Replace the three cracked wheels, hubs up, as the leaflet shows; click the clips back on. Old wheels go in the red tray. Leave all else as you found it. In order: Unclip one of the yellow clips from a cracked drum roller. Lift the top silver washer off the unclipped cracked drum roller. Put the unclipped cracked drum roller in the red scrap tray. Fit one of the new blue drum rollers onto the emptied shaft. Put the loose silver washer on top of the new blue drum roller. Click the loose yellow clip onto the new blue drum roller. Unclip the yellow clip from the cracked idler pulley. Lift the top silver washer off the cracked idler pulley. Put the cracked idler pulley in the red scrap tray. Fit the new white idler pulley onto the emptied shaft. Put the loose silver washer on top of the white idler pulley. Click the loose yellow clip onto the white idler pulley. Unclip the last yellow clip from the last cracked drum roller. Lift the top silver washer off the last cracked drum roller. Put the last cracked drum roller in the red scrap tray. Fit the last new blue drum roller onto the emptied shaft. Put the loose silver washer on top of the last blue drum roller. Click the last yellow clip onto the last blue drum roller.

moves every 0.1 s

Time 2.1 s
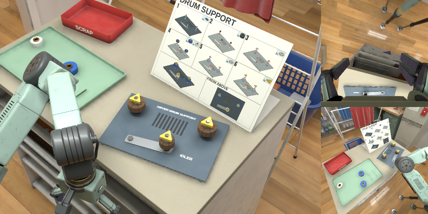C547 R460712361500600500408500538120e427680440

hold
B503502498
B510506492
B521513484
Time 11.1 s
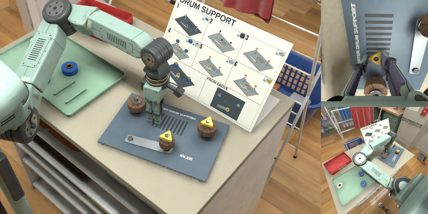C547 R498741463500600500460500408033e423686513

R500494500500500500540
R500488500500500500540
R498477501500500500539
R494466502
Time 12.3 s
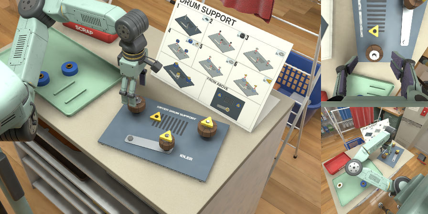C547 R481723469500600500460500408086e406680515

hold
hold
R499510500500500500460
R499518500500500500460
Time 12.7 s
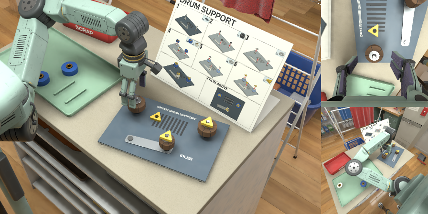C547 R481726469500600500460500408084e406681515

R500518501500500500460
R500510500500500500460
R500504500500500500460
R500500500500500500460
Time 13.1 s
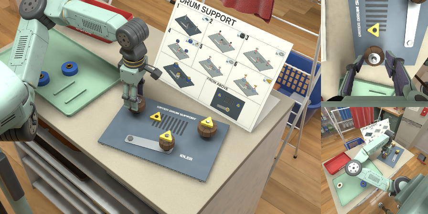C547 R481730469500600500460500408053e405683516

R500499500500500500463
R500500500
hold
hold
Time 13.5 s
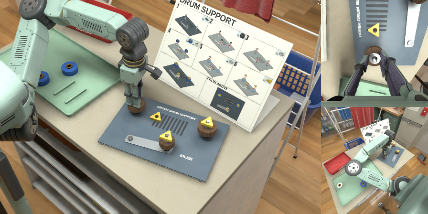C547 R481730469500600500460500408030e405683516

R500497500
R500493500
R500488500
R499485499
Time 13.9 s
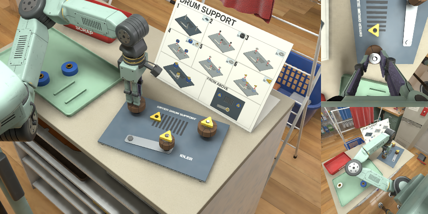C547 R481726469500600500460500408029e405682515

R497484495
R493486489
R486494480
R479503470
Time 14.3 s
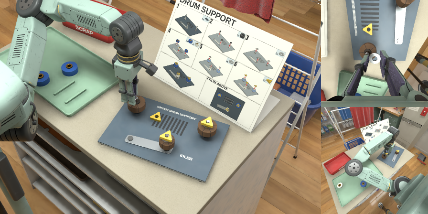C547 R477722463500600501460501408029e405678514

R475512463e505508504
R475517462e513516507
R478526467e512515506
R484532476
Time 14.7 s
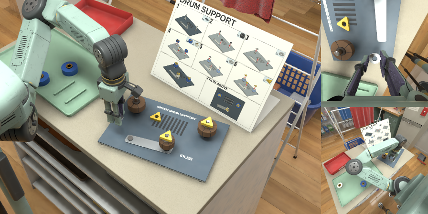C547 R467731449500600501460501408029e408682515

R490533485
R496527494
R498519498
R499512499
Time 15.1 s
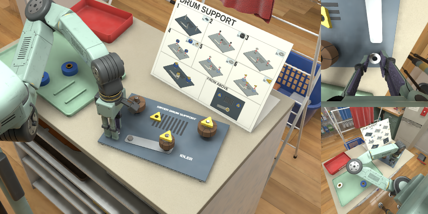C547 R465741446499600500460500408029e409685516

R500505500
hold
hold
R501500500500500500540
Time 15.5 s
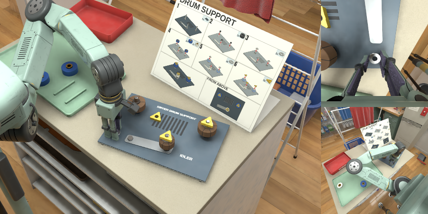C547 R465742446500600500460500408029e409685516

R501499500500500500540
R500496500500500500540
R500491500500500500540
R500481501500500500540
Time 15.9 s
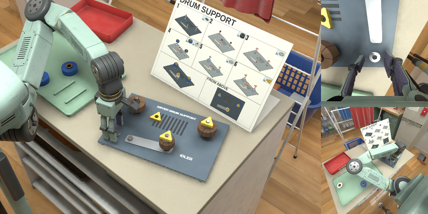C547 R466739446500600500460500408057e409684516

R502471503500500500540
R505462508500500500540
R510460515500500500538
R517471525
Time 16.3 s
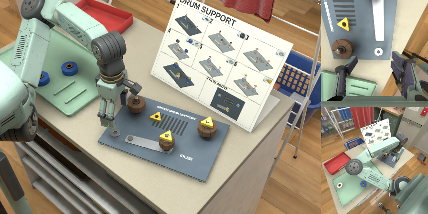C547 R468724450500600500460500408092e407681515

R524485534
R527495539
R526499539
R520503530
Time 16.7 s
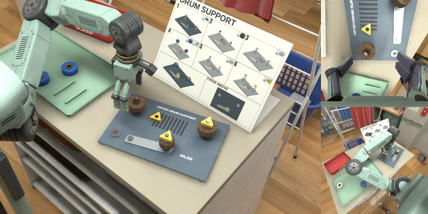C547 R479721465500600499460499408108e408683516

R514507520
R507506510
hold
hold
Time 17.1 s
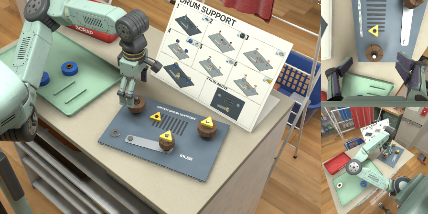C547 R481723469500600500460500408108e408685517

hold
R500518500500500500460
R500534500500500500460
R500533500500500500460
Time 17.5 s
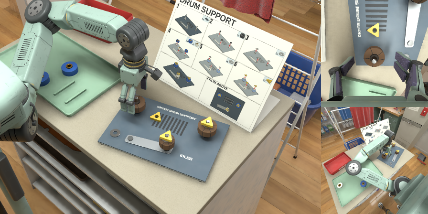C547 R481732469500600500460500408097e408688518

R500517500500500500460
R499506500500500500460
R500502500500500500460
R500500500500500500460
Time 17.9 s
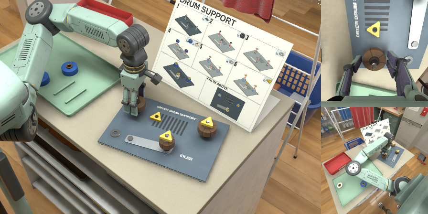C547 R481735469500600500460500408062e408690519

R500500500500500500460
R500500500500500500460
R500500499500500500490
R500500499500500500490
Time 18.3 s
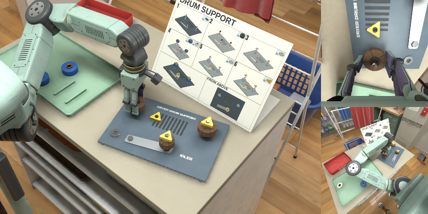C547 R481735469500600500460500408056e408690519

R500500499500501500490
hold
R499500500500500500500
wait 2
R500492499
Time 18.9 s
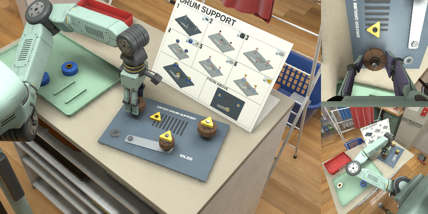C547 R481735469500600500460500408055e408690519

R500483499
R500473499
R499468501
R498469506e498491497
